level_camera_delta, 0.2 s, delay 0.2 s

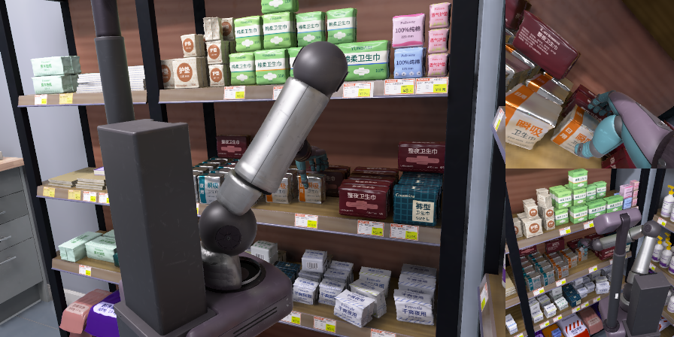R 159 350 1234, 18 93 33, 44 -37 82, 72, tips 15 3 125, 21 90 126, 4 90 125, -13 91 122, -27 90 109. Base. Camera 1330, -2 25 97, 100 7 0

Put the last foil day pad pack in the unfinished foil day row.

R500520501500500500492t500503500i500495500m500496500r500496500l500497501 B500500500
